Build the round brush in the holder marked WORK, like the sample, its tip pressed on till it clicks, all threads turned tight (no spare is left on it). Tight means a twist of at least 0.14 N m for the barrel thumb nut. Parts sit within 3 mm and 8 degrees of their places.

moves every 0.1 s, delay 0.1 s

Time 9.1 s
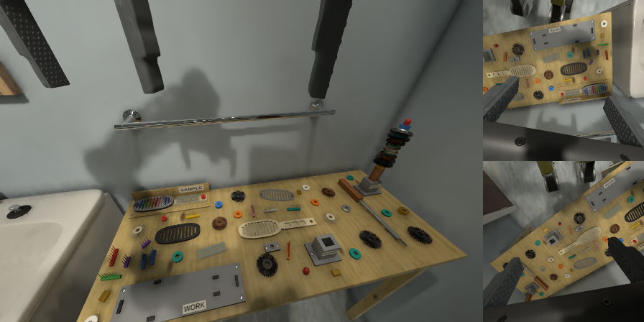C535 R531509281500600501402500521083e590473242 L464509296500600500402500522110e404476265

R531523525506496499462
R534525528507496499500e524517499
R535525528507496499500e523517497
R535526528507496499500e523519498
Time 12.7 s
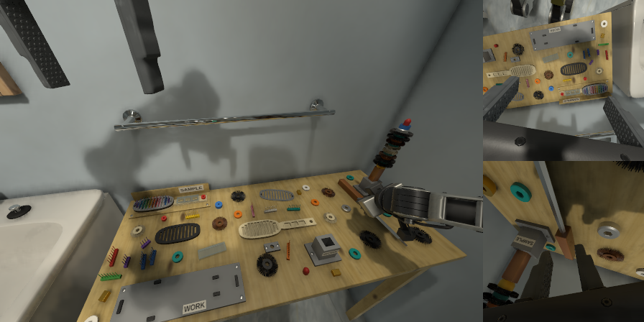C535 R606607346527568568415550483019e620533253 L464509296500600500402500522110e403476265

R511523505
R510520503
R507514502
R504506501
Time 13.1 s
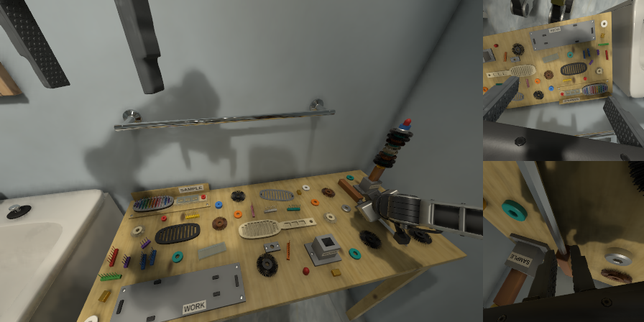C535 R610616348526569568415550482018e618537255 L464509296500600500402500522110e403476265

hold
R502502500500500500489
hold
hold
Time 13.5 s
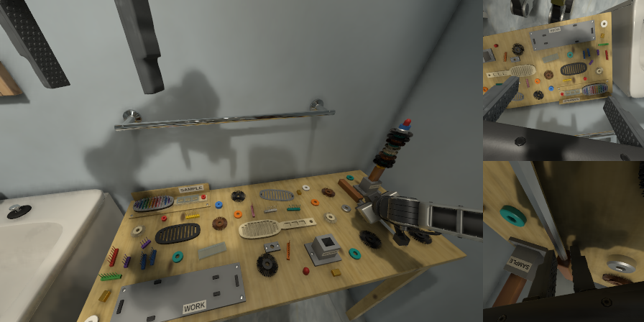C535 R611618348526568568415550482008e618538256 L464509296500600500402500522110e403476265

R500501499500500500497
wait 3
R500501500
R498496499
R493487498499500500500
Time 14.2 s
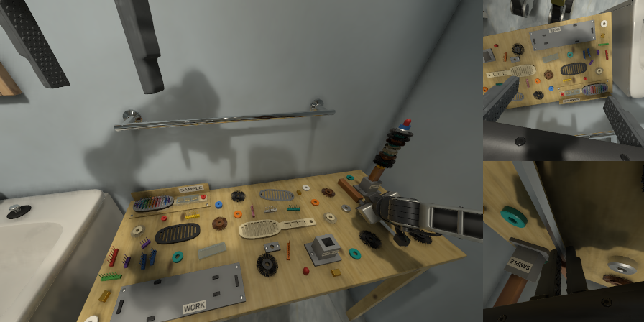C535 R611618348526568568415550482008e618538255 L464509296500600500402500522110e403476265

R487474495498502500500
R483463489496506499500
R484460485494509499500
R489465482493510500500
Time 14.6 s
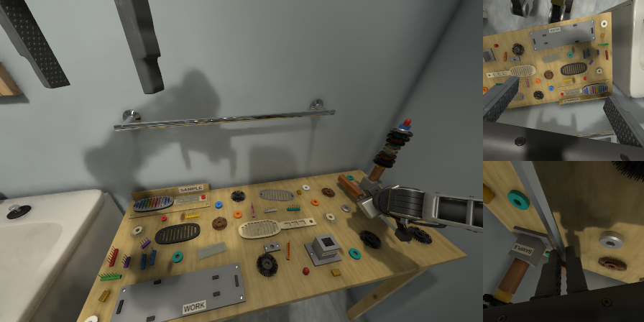C535 R605605344530571563415550485008e619530254 L464509296500600500402500522110e403476265

R495470482491511502500
R501473484490510506500
R503474485490510510500
R504475484489511511500
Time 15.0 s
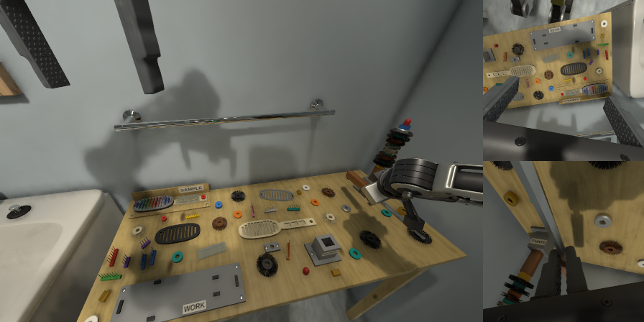C535 R603594337535579550411545491008e619524252 L464509296500600500402500522110e403476265

R501477484489510510500
R498481483489510510500
R494484482489511510500
R492486482489511509500e496490503
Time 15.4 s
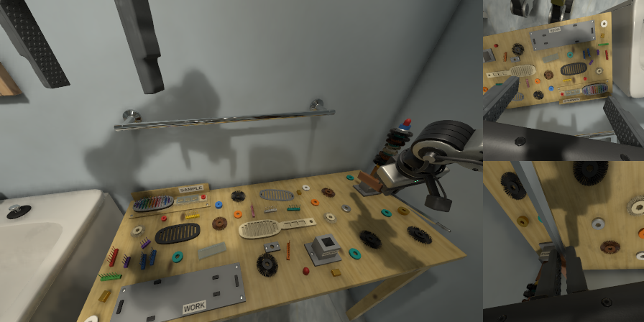C535 R604583329526592528404527501008e620518250 L464509296500600500402500522110e403476265

R488488482489511509500
R485490481489511510500
R484491481489511510500
R484491482489510511500
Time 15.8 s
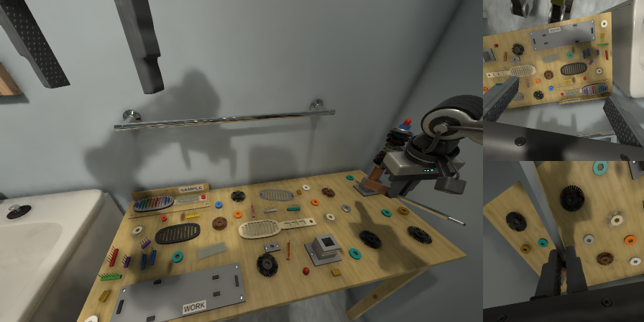C535 R599578322516598511402515512008e619515250 L464509296500600500402500522110e403476265

R484490484490509511500
R484491485490509510500
R481492485490509508500
R475495484490509505500
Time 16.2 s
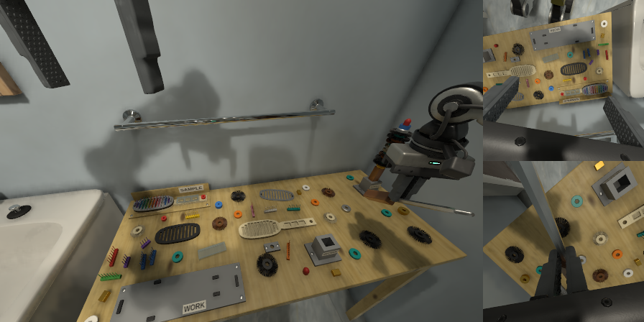C535 R591574314500600493403502526008e618515251 L464509296500600500402500522110e403476265

R470496484489510504500
R469496485488511505500e492495511
R470496487488511506500
R473496490487511506500
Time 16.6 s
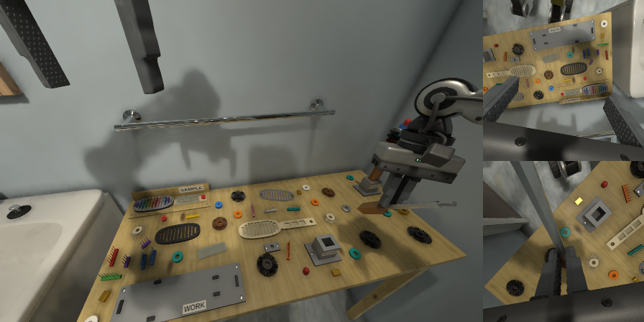C535 R577572307488596476409500542008e615513256 L464509296500600500402500522110e403476265

R477497494487511507500
R480497497487510508500
R483497500487510509500
R485497502487510509500
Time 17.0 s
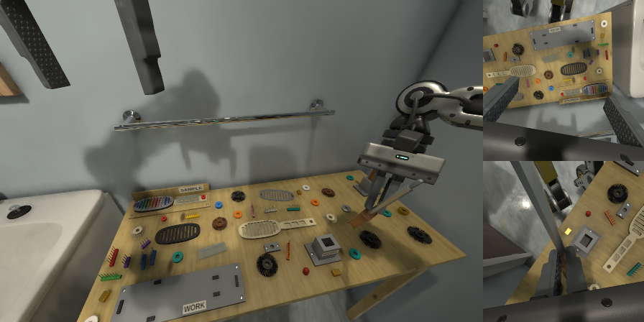C535 R567570304473587460417500557008e612516262 L464509296500600500402500522110e403476265

R487497504488510510500
R488498504489510510500
R489498504489510510500
R490498505489509510500
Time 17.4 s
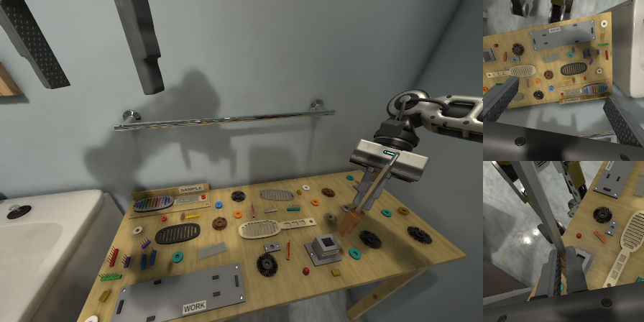C535 R561569306453573451427500569008e610521265 L464509296500600500402500522110e403476265

R492501504492507509500
R495508502495505506500e499507502
R498509501
R499504501499501500500
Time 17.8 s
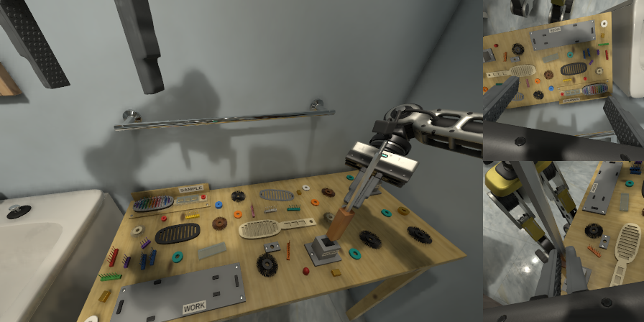C535 R558571308441562449434500576008e609524267 L464509296500600500402500522110e403476265

hold
R500500499500500500500
hold
hold
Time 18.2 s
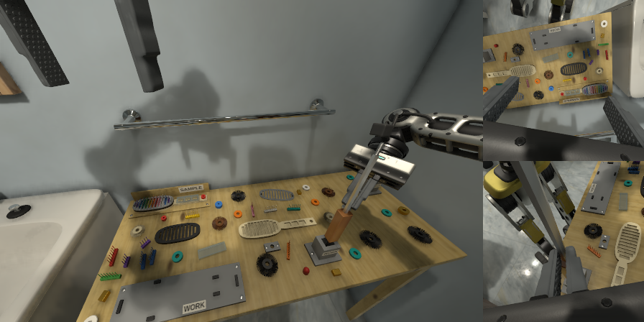C535 R558571308440562449435500576008e609524267 L464508296500600500402500522110e404476265

R499502500
R498505500
R499508500
R500509500
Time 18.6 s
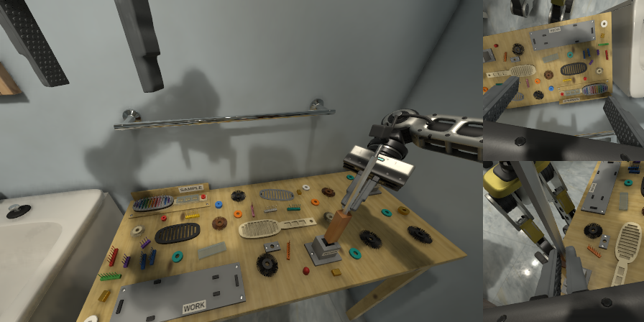C535 R558572308440562449435500576008e609525267 L464508296500600500402500522110e404476265

R500510500
R500511500
R500507500
hold
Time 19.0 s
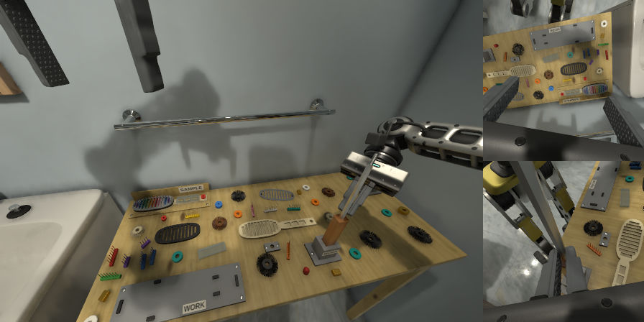C535 R558576308440562449435500576008e609527268 L464508296500600500402500522110e404476265

R500500500
hold
R500502500
R500510500
R500519500
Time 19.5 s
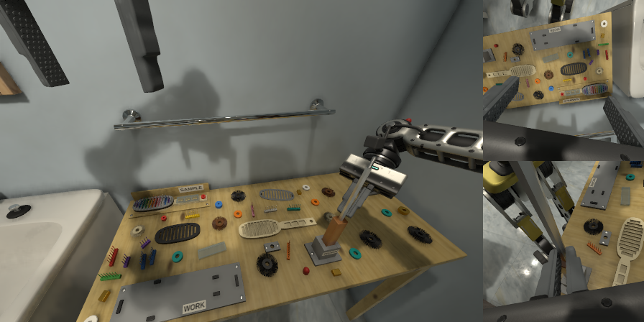C535 R558579308440562449435500576008e609528268 L464508296500600500402500522110e404476265

R500520500
R500516500
R500510500
R500506500
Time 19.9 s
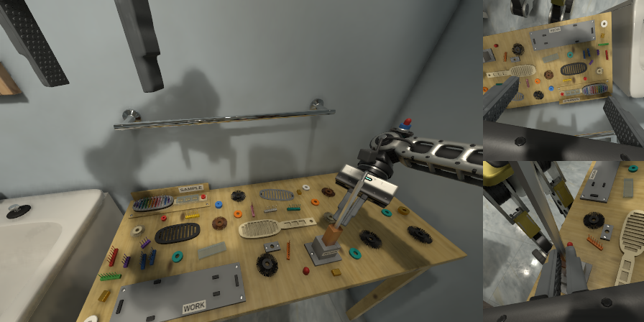C535 R558586307440562449435500576008e608532269 L464508296500600500402500522110e403476265

hold
R500501500500500500516
hold
hold
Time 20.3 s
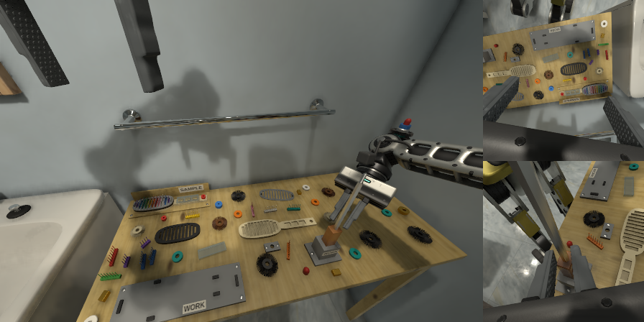C535 R558587308440562448435500576024e608532269 L464509296500600500402500522110e404476265

hold
R501499501500500500529
R507497506
R515495513
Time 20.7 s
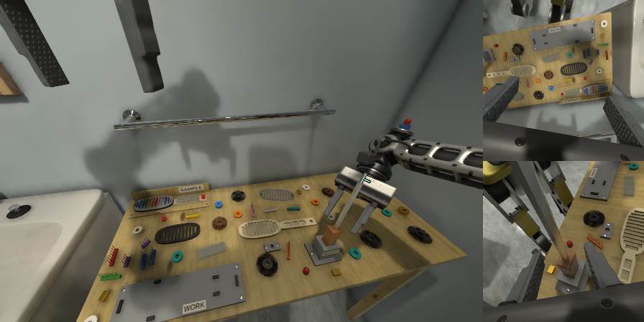C535 R558587308440562448435500576053e608532269 L464508296500600500402500522110e403476265

R524493520500502500500e490500510
R529492524500504500500e487500512
R527496519501507500500
R521502511501511499500
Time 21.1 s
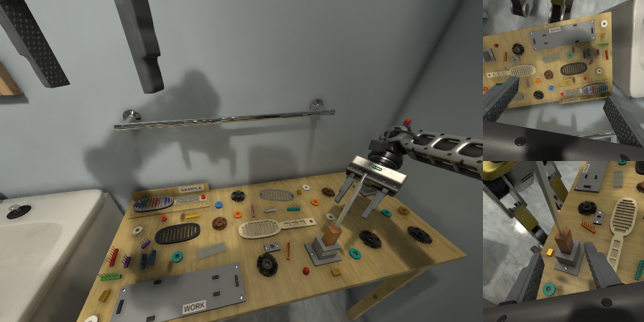C535 R569584317438562452438500579053e604533273 L464509296500600500402500522110e403476265

R519504507501515499500
R519505507501518499500
R520505507500518499500
R520505507500518498500
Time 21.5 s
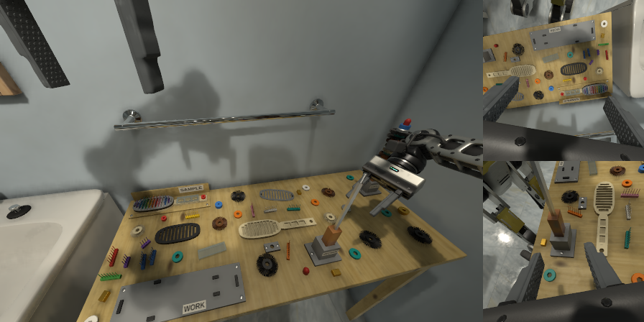C535 R579586320428563470462500592053e610534267 L464509296500600500402500522110e403476265

R519506507501518498500
R519505506501518499500
R520505506500518499500
R520506507500518499500
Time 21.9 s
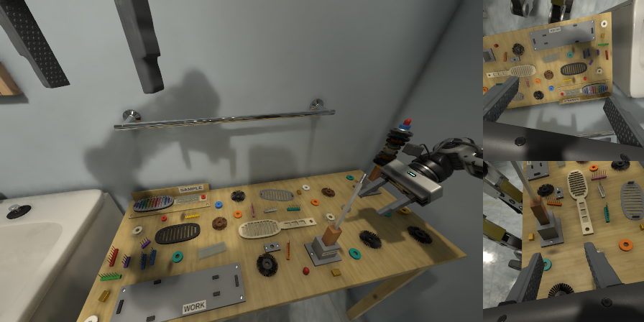C535 R587588323425565489485500599053e615534261 L464509296500600500402500522110e403476265

R520506507500518499500e511497485
R520505507500518498500
R520505507500518498500
R520505506500518499500
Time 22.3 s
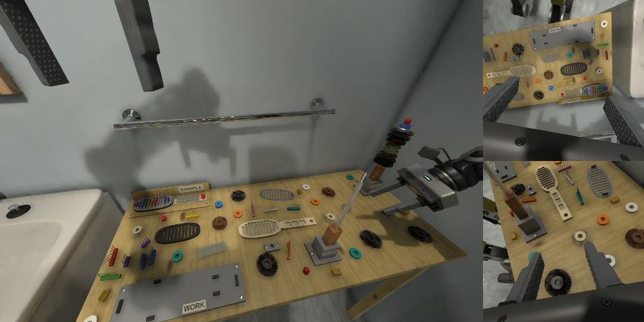C535 R597590326427567512517500599053e620533252 L464508296500600500402500522110e404476265

R520506507500518499500
R520505507500518499500
R521505507499518498500
R521505506499518498500
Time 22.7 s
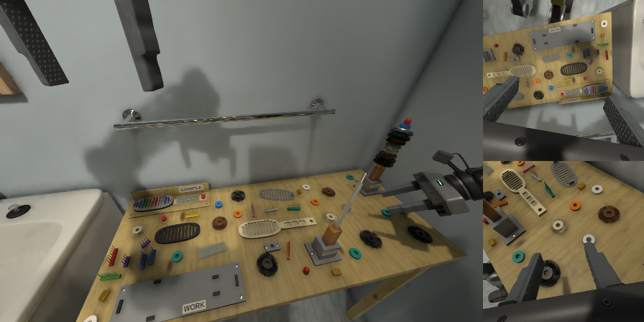C535 R606593329434568531543500590053e623533246 L464508296500600500402500522110e404476265

R520506506499518499500
R521506507499518499500
R521506507499518499500
R520505507500518499500
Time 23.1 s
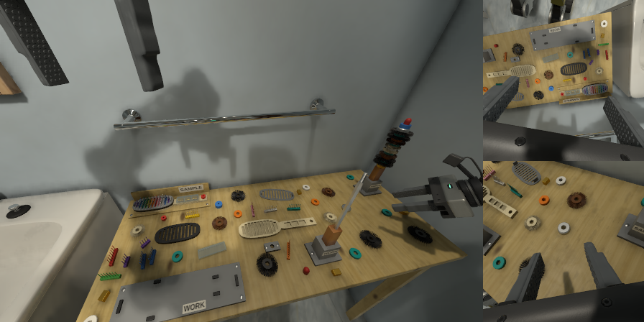C535 R615595332446570547566501575053e625534241 L464508296500600500402500522110e404476265

R521505506499518499500
R521505506499518499500
R521505506499518499500e502495496
R521505507499518499500
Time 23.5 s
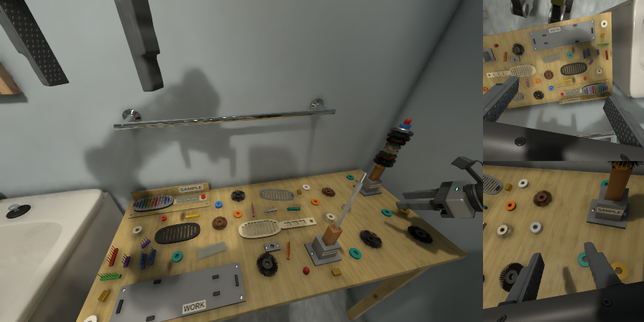C535 R624598335462571559584501554053e626533237 L464509296500600500402500522110e403476265

R521505507499518499500
R520506506499518499500
R521505506499518499500
R521505506498518499500
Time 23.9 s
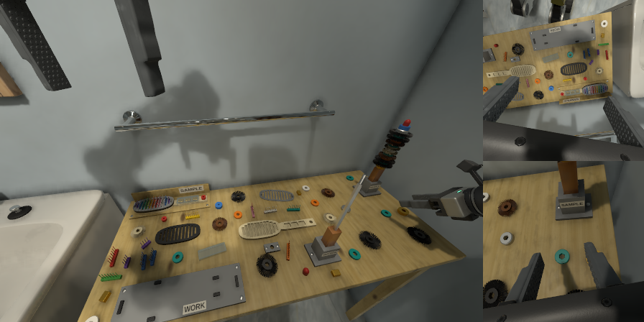C535 R634601337481573566596500528053e626532238 L464509296500600500402500522110e403477265

R520508506498517500500e498500504
R518510505499515500500e499506506
R513515503499511500500
R507514503500507500500
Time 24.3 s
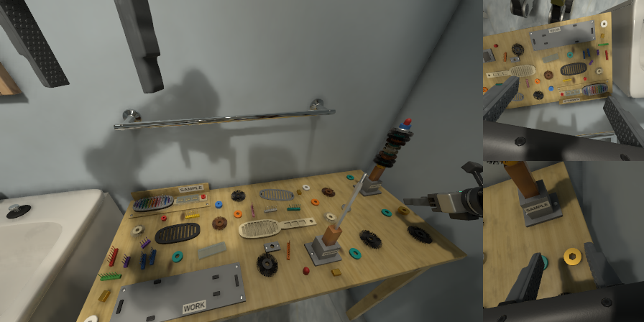C535 R641604339494574567600500508053e625532240 L464509296500600500402500522110e403476265

R503510501
R501504500
hold
hold
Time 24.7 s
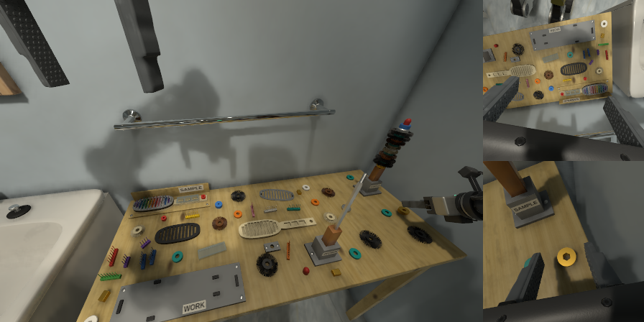C535 R642608340497574567600500504053e625534241 L464509296500600500402500522110e403476265

hold
L499502502500498499500
L496507506499494498500
L492514512499489496500
L489523518498484493500
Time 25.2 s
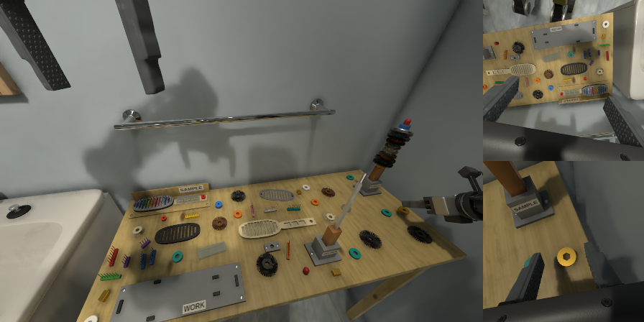C535 R642608340497574567600500504053e625534242 L463511298502600499401502516110e401479265

L486531522497479491500
L484539524495474490500e474531508
L485547522493471489500
L487554519491470488500
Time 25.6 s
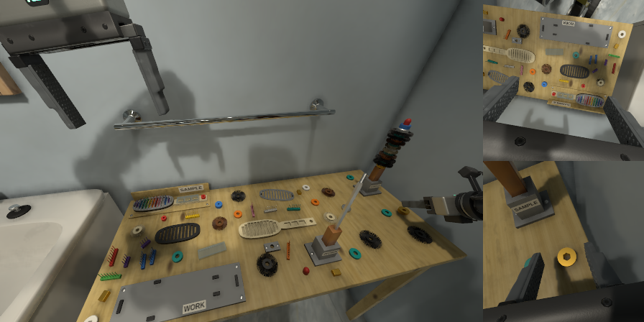C535 R642607340497574567600500504053e625534242 L458523307515599497402514486110e393487268

L490558514490470488500
L494561507488470488500
L500560500486471488500
L506556495486474488500
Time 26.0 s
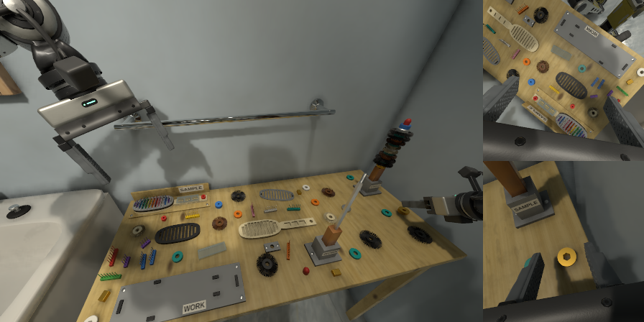C535 R642608340497574567600500504053e625534241 L454549313535593492423524441110e382506268

L511549490486477489500
L514542487486480489500
L515533486488483490500
L514524488490487493500
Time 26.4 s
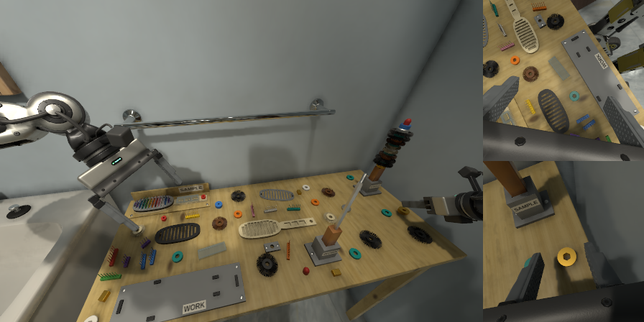C535 R642608340497574567600500504053e625534241 L458571309555583489454518413110e376526265

L511516491493491495500
L506509494496495497500
L502503498
hold
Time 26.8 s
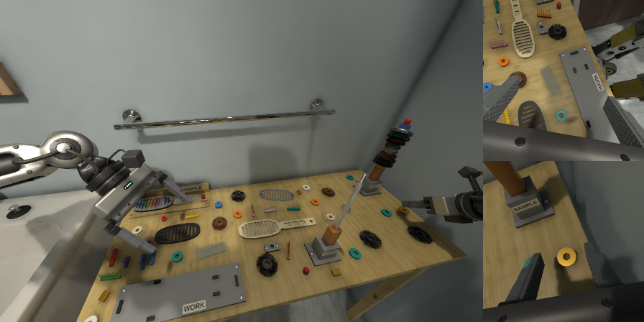C535 R642607340497574567600500504053e625534241 L463579304563576488469511405110e374536263

L500500500500500500500
hold
hold
L500500501
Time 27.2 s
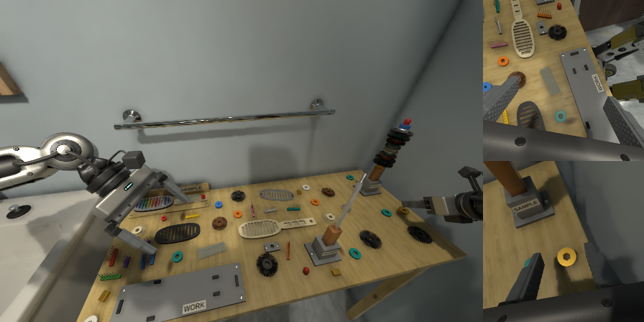C535 R642607340497574567600500504053e625534241 L463580304563576488469511405110e374536262

L499501503499498500500
L497504506498494501500
L495507509498491502500e500511497
L494509511497489502500e501514498
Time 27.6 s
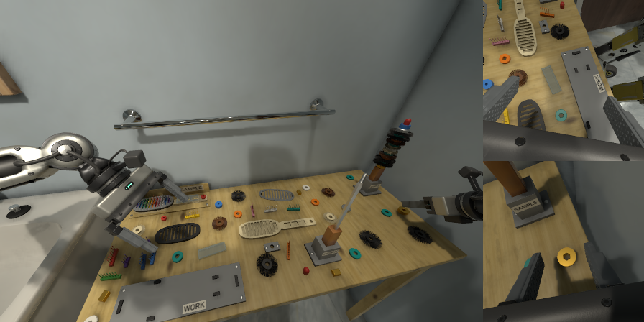C535 R642608340497574567600500504053e625534241 L462580306563577490473509404110e374536262

L495511514496486502500e502514500
L495514517495484502500e502517500
L495515519495482502500e503518501
L497517520494481502500e505520504
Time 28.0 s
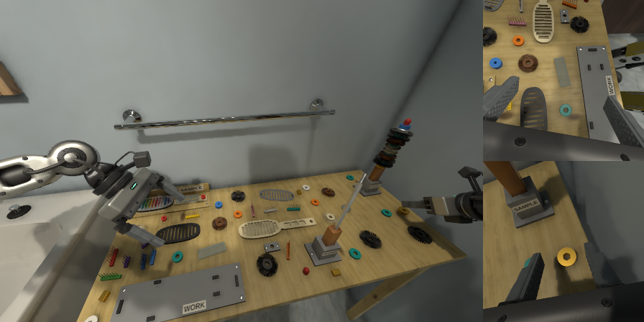C535 R642608340497574567600500504053e625534242 L460586313562578499497502400110e375545262

L500519521493480502500e507523507
L504519522493479502500e509523510
L508519522494479502500e511523513
L511519524494479502500e513522516
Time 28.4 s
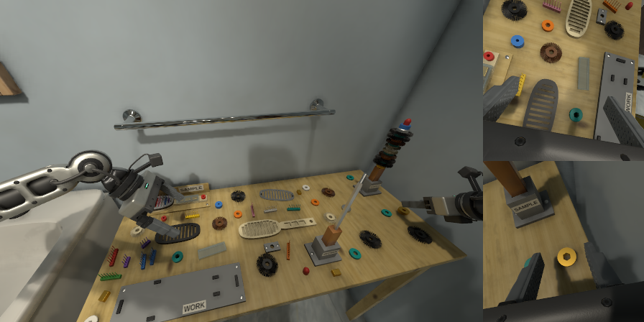C535 R642608340497574567600500504053e625534241 L461595322558581510528492404110e379556266

L515518524494480501500e515519520
L520515524496481501500e517516523
L523512525497481502500e520514526
L526509525499482502500e522510528
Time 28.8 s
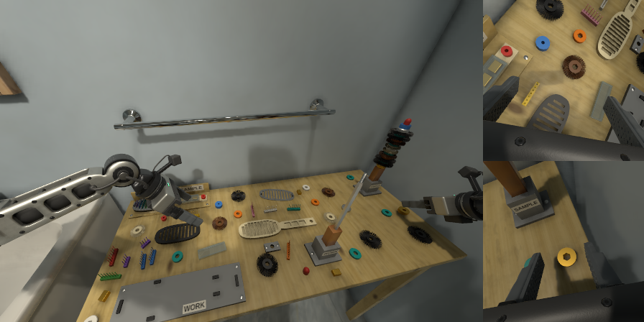C535 R642607340497574567600500504053e625533241 L468602333552583520555486418110e387563276

R500500500 L527506524500484501500e522506528
L527503524502485501500e522502528
L527499523504486502500e522497528
L526495522505487501500e522494527
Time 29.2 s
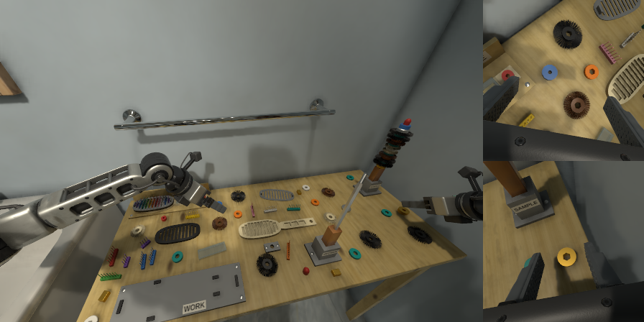C535 R642608340497574567600500504053e625534241 L479604343544584531572487431110e395565286

L525493520506488500500e521492525
L522492519507490500500e519490522
L519490517508492500500e518489519
L517490515507493500500e515489516
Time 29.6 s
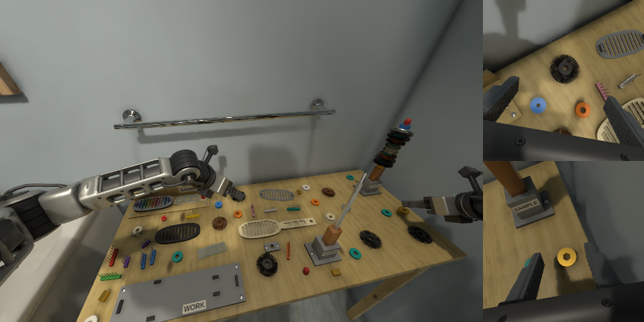C535 R642607340497574567600500504053e625534241 L490602352536581546583494444110e404562297

L514490513506494500500e513491513
L510491510506496500500e510492510
L508494507505497499500e507493507
L505496504e504495504
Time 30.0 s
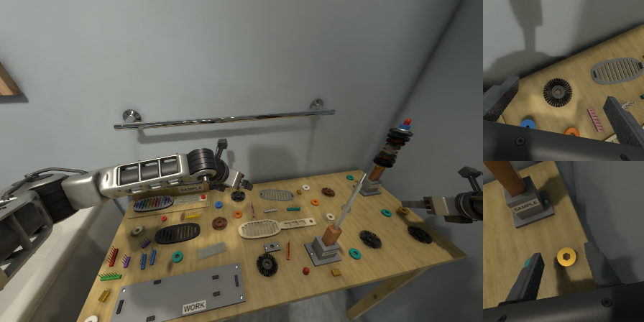C535 R642607340497574567600500504053e625533241 L497597358532575558588500452110e411556304

L502498502
L500499500500500500500
L500500500
L500500500
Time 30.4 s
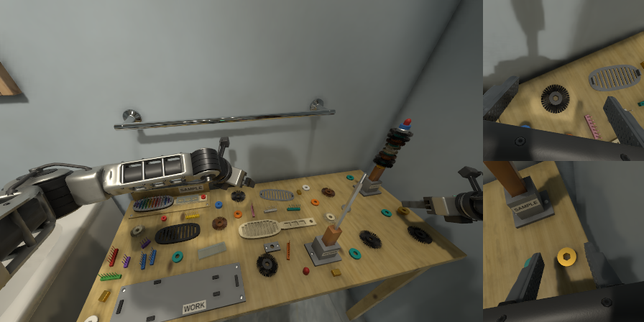C535 R642608340497574567600500504053e625534241 L498596359532574559588500453110e412556304

L500500500500500500471
R500497500 L500503500
R500492501 L500509500
R500495501 L500516500
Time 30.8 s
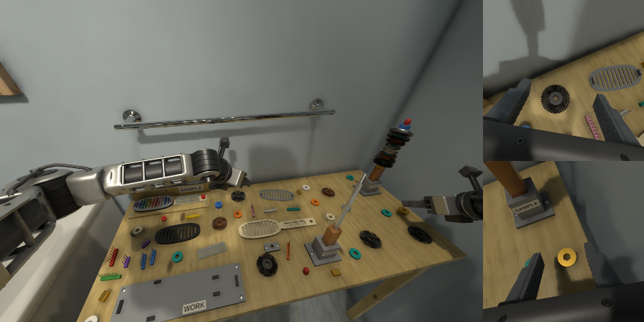C535 R642607340497574567600500504053e625533241 L498597359531574559588500453081e412556304

R499504501e500505500 L500522500e500505498
R499508500e500507500 L499522500e502509497
Re500504500 L500517500e502509497
L500510500
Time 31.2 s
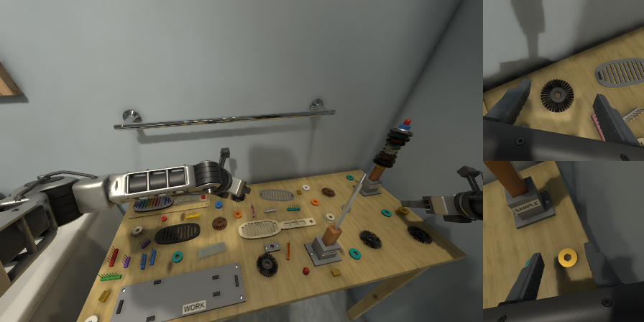C535 R642608340497574567600500504053e625534241 L498606359531574559588500453081e412560303

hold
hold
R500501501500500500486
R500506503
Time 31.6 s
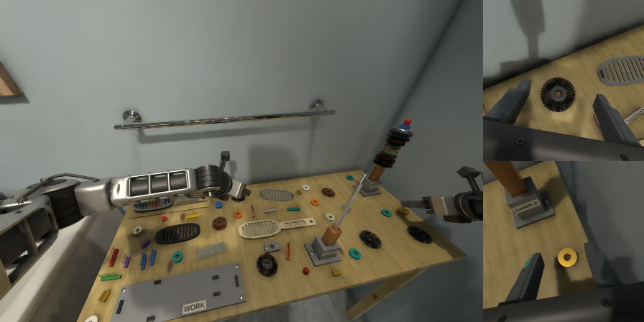C535 R642608340497574567600500504042e625535241 L498608359532574559588500453081e413561303

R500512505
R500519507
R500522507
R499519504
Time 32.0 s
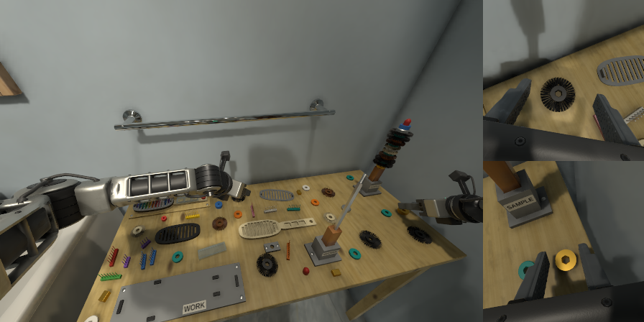C535 R642615343497574567600500504039e623541246 L498608359532574559588500453081e413561303

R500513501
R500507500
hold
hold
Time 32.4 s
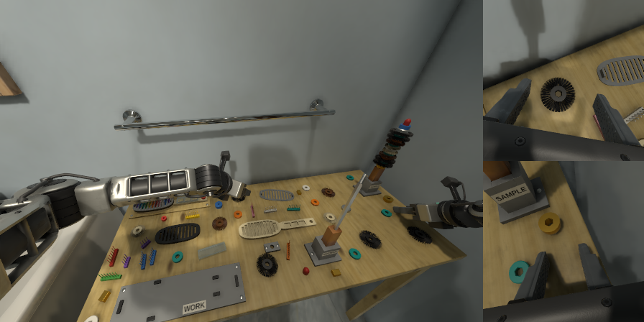C535 R642619343497574567600500504039e622543247 L498608359532574559588500453081e413561303

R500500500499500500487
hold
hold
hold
